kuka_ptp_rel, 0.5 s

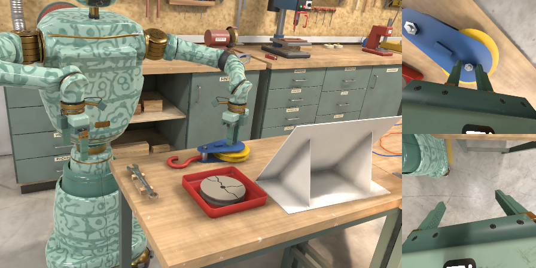R joints 104 45 -101 124 117 -98 10, 410 -167 109, 0 0 -100, 99 16 0, 110. L joints 73 70 -71 104 112 -103 -96, 462 397 62, 0 0 -100, -34 94 0, 30. Torso joints 274. Base. Camera 1438 -412 622, -76 52 -40, 53 84 8

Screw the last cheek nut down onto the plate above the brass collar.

R: PTP_REL {A1 0.23, A2 0.03, A3 0.04, A4 0.12, A5 0.21, A6 -0.10, A7 0.10}
L: PTP_REL {A1 5.21, A2 0.67, A3 -6.28, A4 0.25, A5 0.12, A6 2.65, A7 61.77}
SET_torso({t1 -1.1})
